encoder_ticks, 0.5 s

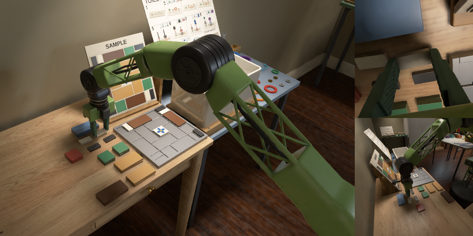R joints -3 58 67 0 55 4, 1069 59 17, 0 0 -100, -2 -100 0, 45. Torso joints 533. Base. Camera 242 667 890, 48 -63 -61, -74 -66 10
2010,2703,2813,2051,2677,2096,45,533,0,0,2048

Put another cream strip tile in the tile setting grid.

2026,2606,2996,2051,2592,2088,36,533,0,0,2048
